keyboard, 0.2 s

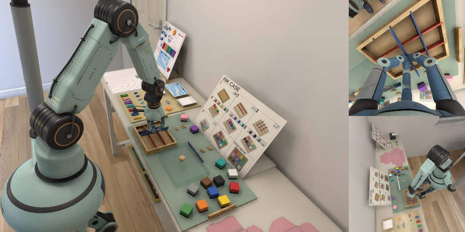R -63 775 944, 2 100 6, 56 -6 83, 0, tips 0 -7 146, 9 5 147, -6 3 146. Base. Camera 836, 2 59 81, 100 -4 0

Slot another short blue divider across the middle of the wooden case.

> a2 f2
